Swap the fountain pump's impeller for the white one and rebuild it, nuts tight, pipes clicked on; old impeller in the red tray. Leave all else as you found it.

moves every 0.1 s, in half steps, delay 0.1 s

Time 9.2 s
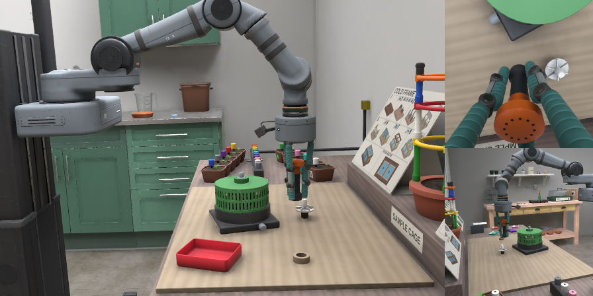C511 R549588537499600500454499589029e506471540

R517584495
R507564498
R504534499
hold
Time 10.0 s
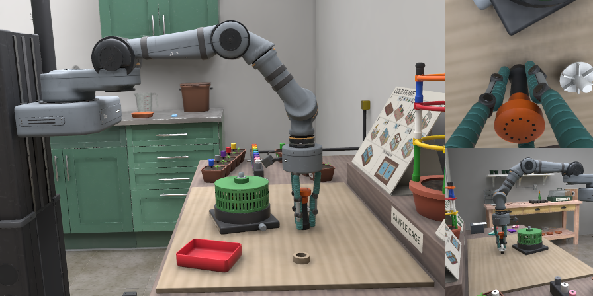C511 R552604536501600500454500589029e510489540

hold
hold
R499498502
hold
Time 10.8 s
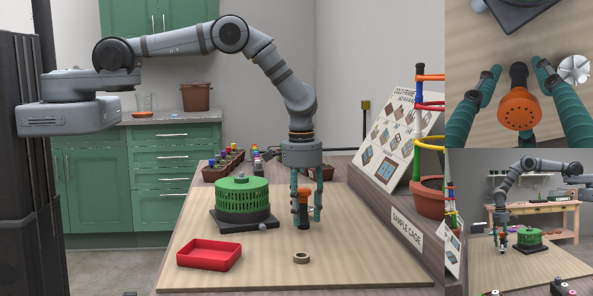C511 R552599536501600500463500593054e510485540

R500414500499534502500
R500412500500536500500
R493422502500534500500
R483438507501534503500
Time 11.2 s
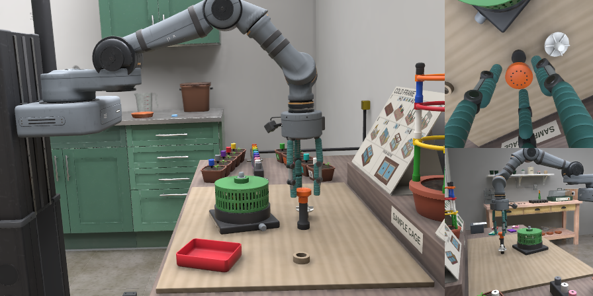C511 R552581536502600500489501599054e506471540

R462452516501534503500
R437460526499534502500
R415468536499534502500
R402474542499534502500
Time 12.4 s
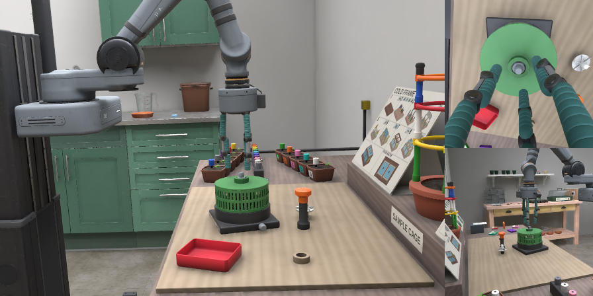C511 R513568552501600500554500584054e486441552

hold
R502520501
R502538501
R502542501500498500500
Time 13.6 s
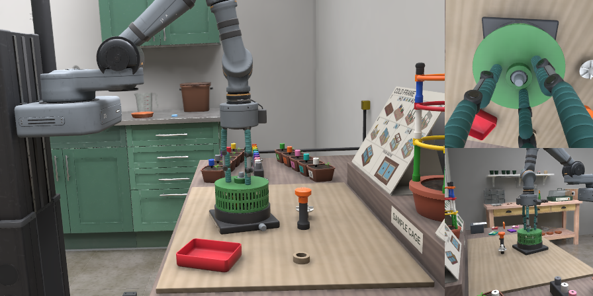C511 R513577552500600500553500585054e493448552

hold
hold
hold
R502500501500500500488
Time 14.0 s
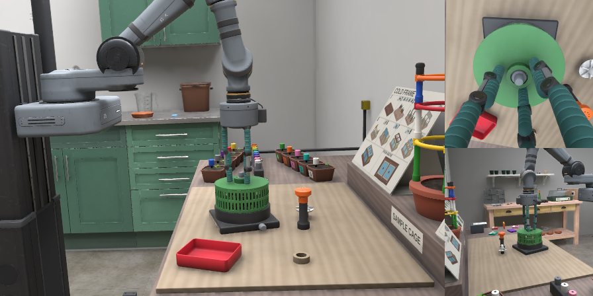C511 R513577552500600500553500585046e493448552

R500500500
hold
hold
hold
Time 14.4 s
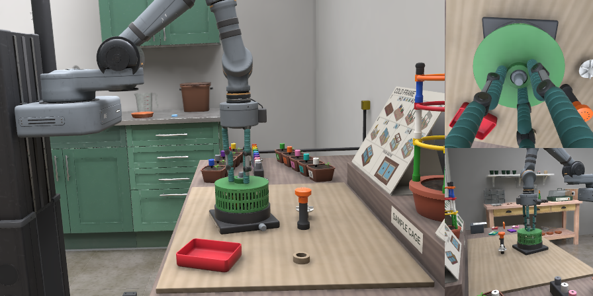C511 R513577552500600500553500585037e493448551

R500500500500500500496
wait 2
R500480500
R500458500
R500446500
R501444496500502500500
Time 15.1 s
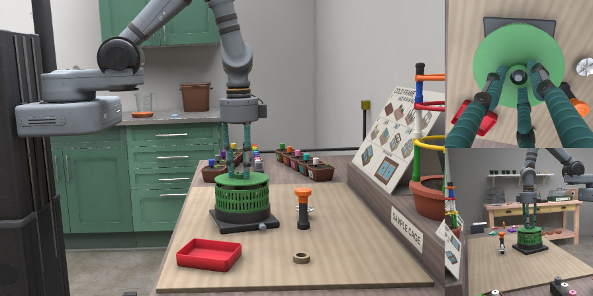C511 R513572552500600500553500585037e490444551

R507456481500514500500
R514472460499526502500
R526488433499532502500
R536498411500534500500
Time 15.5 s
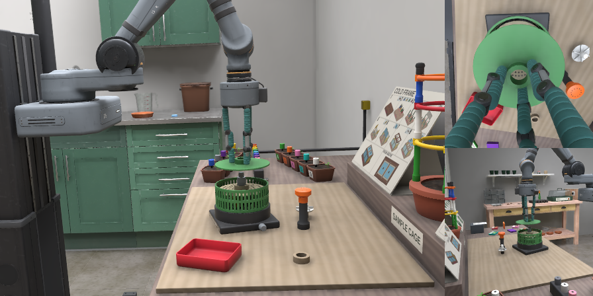C511 R515563548500600500561500579037e484439548

R538512399501532498500
R538524399501532498500
R537540407498532499500
R534556417498532499500
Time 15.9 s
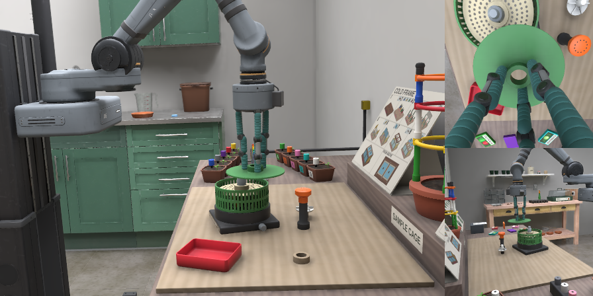C511 R522565527500600501579500561037e488445535

R527574431499532497500
R521590448499534497500
R513602471497534497500
R506606489497532497500
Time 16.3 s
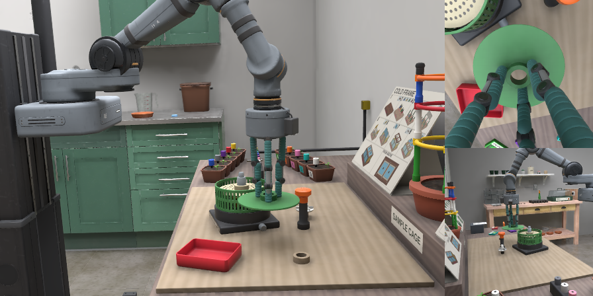C511 R528580512499600501592500540037e496459523

R502594501499532497500
R501576504498530499500
R501550503498518499500
R501528503
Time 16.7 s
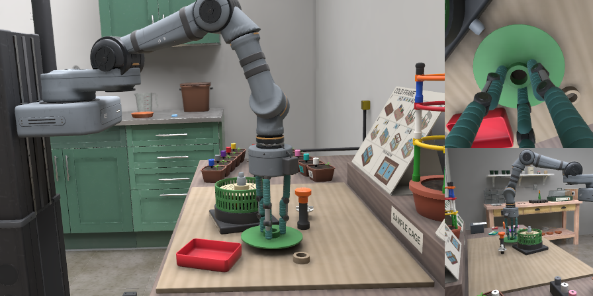C511 R529601510499600500599501516037e503475520

R499510502
hold
hold
R500500500500500500500
hold
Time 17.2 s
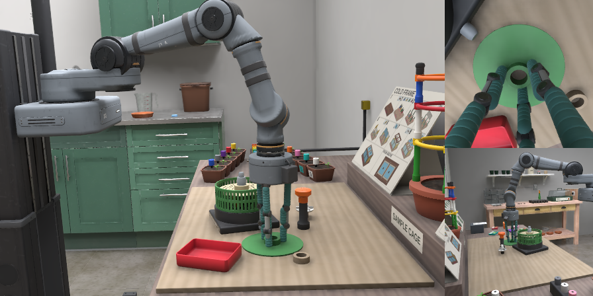C511 R529604510500600500599500513037e504478521

hold
hold
R502500501500500500515
hold
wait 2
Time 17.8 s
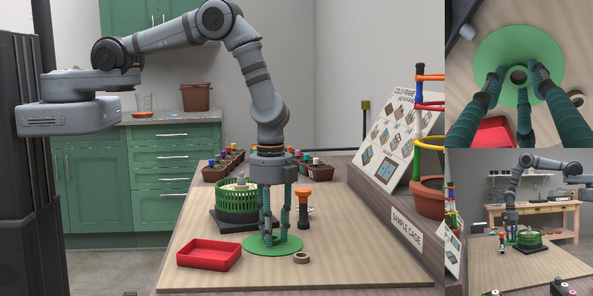C511 R530604510500600500599500513042e504478521

hold
hold
R498492499
R497474501
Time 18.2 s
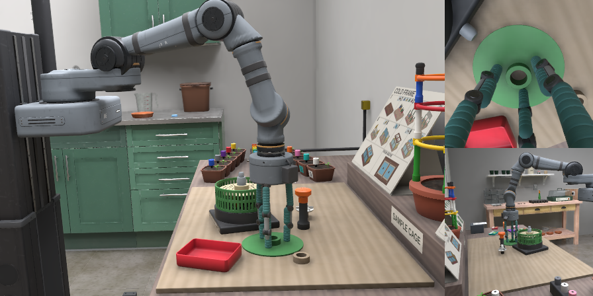C511 R530604510500600500599500513052e504478521

R495448507501504498500
R492422516500518500500
R490408528500532500500
R485408541502536501500
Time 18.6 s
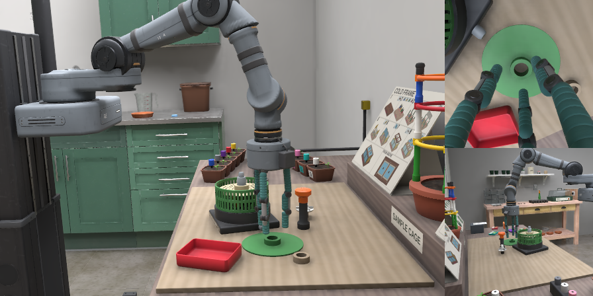C511 R528593511501600500600499507052e501468523

R479414554501538503500
R474424567501538503500
R469436580501538503500
R466450588499538502500
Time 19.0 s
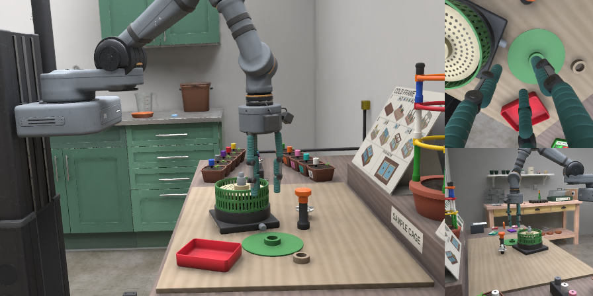C511 R524574523501600500598499480052e493451533

R464464593499538502500
R464480595501536503500
R468494584501530503500
R477510560501516503500
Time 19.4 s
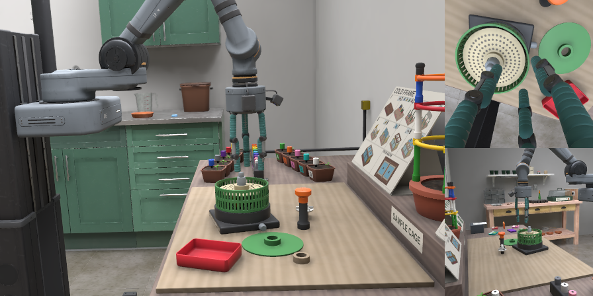C511 R517566543501600500588499453052e487441549

R485516535
R495510515
hold
R500500500
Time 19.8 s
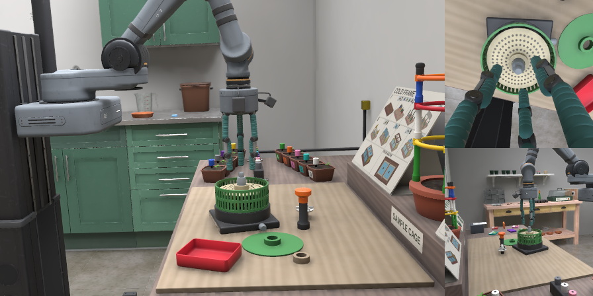C511 R513568552500600500585500447052e487441555

hold
R500510500
R500536500
R500556500
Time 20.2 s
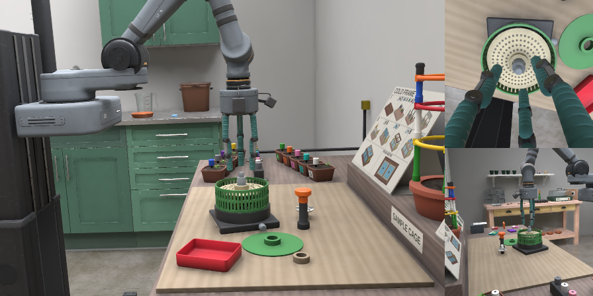C511 R513569552500600500585500447052e488442555

R500562500
R500550500499500497481
R500526500
hold
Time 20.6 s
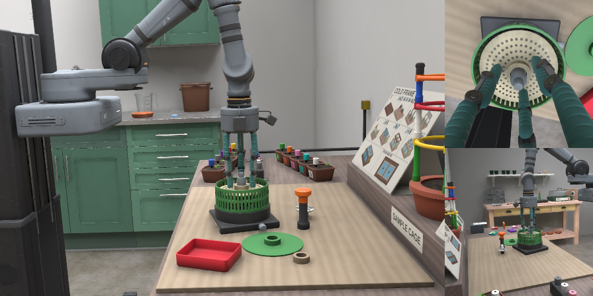C511 R513581552500600500585500447052e496451554

hold
R500500500
hold
hold
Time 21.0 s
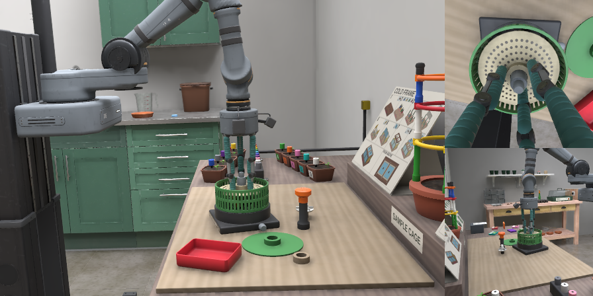C511 R513582552501600500585499447037e497451554

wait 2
R500478500
R500458500
R498446499
R498442499
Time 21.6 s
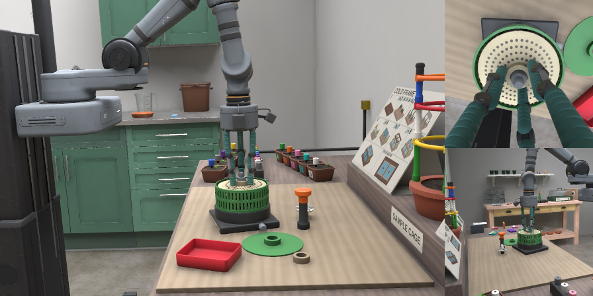C511 R513577552501600500585499447037e494448555

R500440500
R501442504
R497458520501504503500
R492476542499506502500
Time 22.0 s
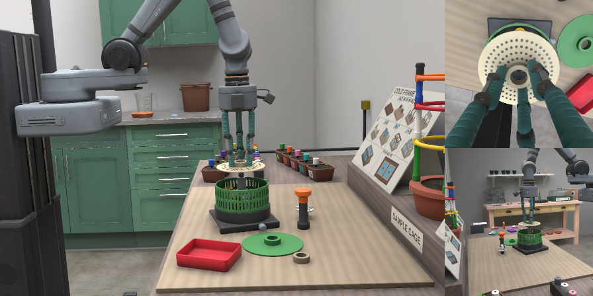C511 R513564552501600500585499447037e484439556

R485492571500508500500
R479502594500508500500
R475514606500508500500
R478522605500506500500
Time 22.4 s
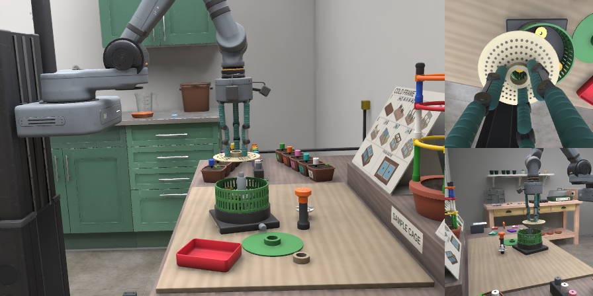C511 R510562566501600500582499442037e480437566

R480534599502508501500
R482544585502508501500
R489552555502508501500
R495560526503508499500
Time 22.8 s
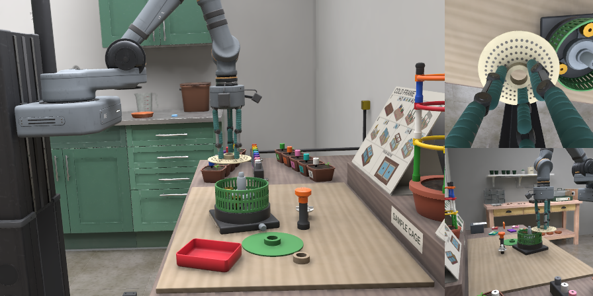C511 R505569587500600500578500438037e483441583

R498578506503508499500
R501594498500508500500
R503598499500506500500
R502592501499506497500
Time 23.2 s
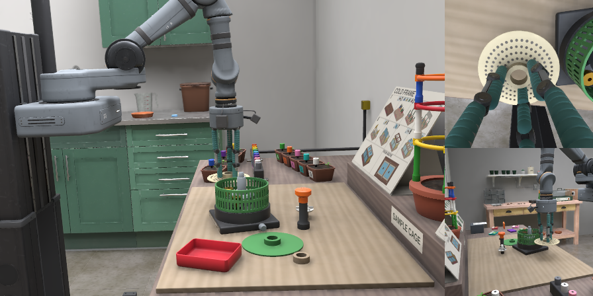C511 R505586591500600500574501433037e494454588

R498578499501504498500
R498560499
R500536500
R501514498
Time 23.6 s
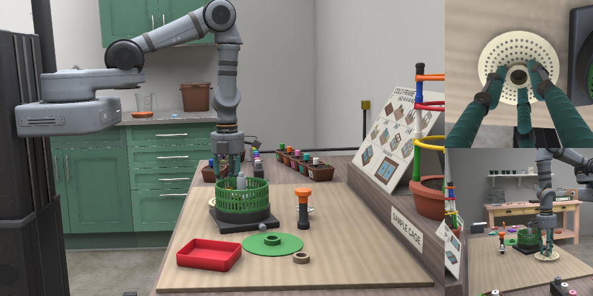C511 R505603591500600500572500431037e502470591

hold
hold
R503502499
R503500499500500500515
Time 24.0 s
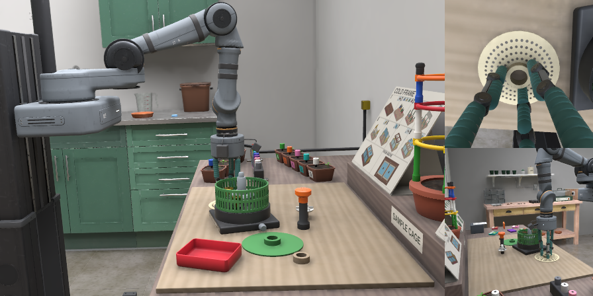C511 R505604591500600500572500431037e502472591

hold
hold
hold
hold
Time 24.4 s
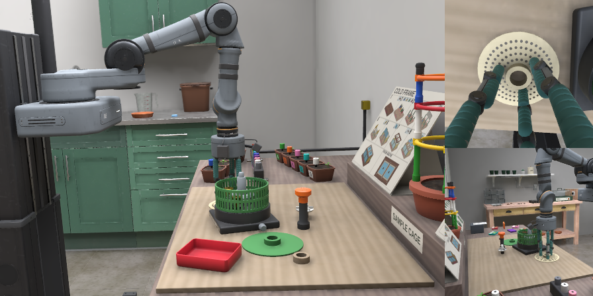C511 R505604591500600500572500431050e502472590

hold
R500496500
R500478500
R500456500
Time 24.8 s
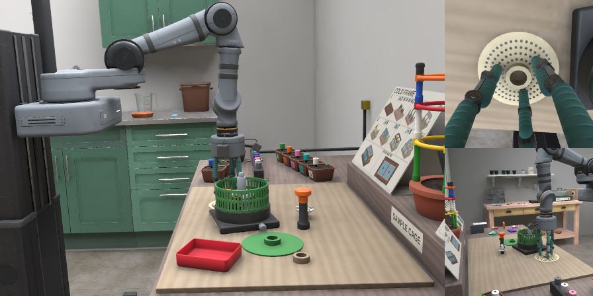C511 R505604591500600500572500431052e502471590

R499428497500496500500
R501410492500492500540
R504402478500490500500e444414473
R507406462500488500500
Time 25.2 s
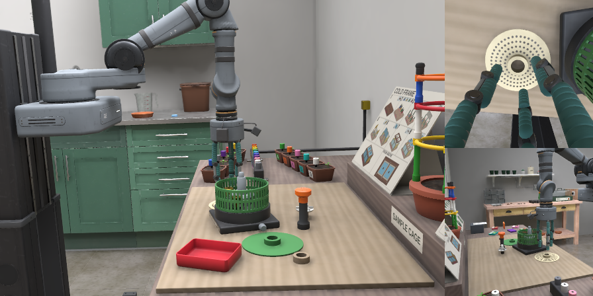C511 R505590590501600500574500433054e496457588

R509418446499488502500
R515432427499488502500
R521450412499490502500
R522466404499490502500
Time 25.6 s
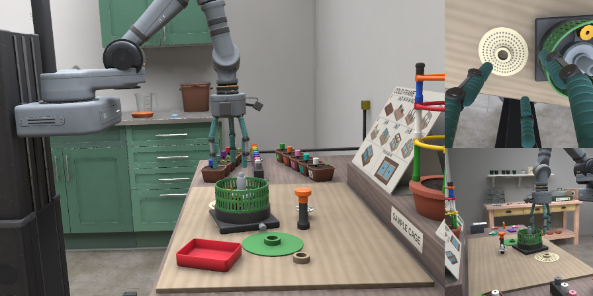C511 R507571579501600500580499440086e485443578

R520486403500490500500
R520500407500490500500
R517510428
R510514453
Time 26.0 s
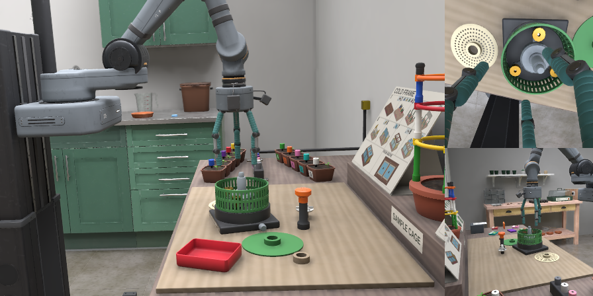C511 R512567558501600501584500446092e485441562

R504510478
R502502494498498499500
hold
hold
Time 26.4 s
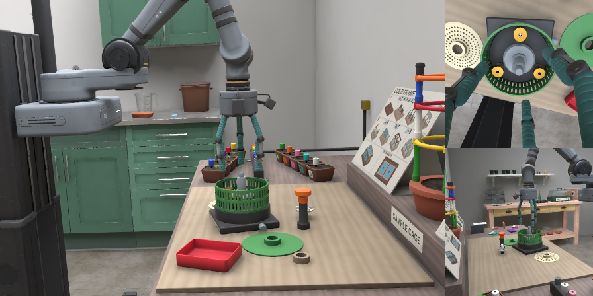C511 R513569552500600500585500447092e487442557

R500518500
R500538500
R502554501
R502562501
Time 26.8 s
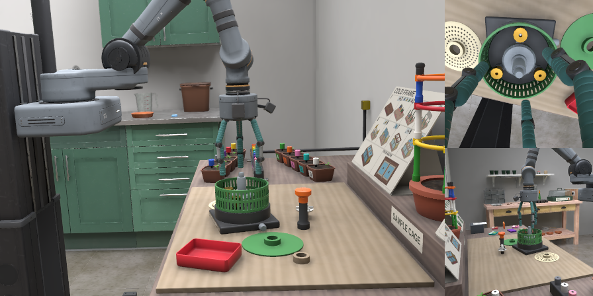C511 R513573552500600500585500447092e490445556

R500554500
R498538499500502500518
R500520500
R500508500
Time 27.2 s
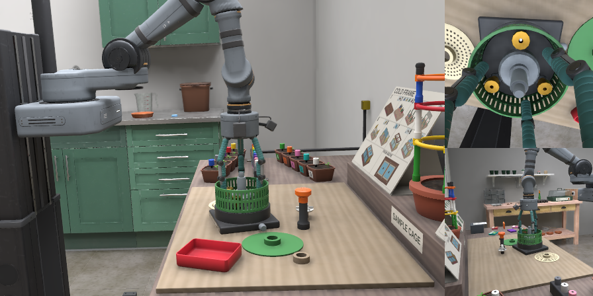C511 R513584552500600500585500447093e497454555

R500502500
hold
hold
hold
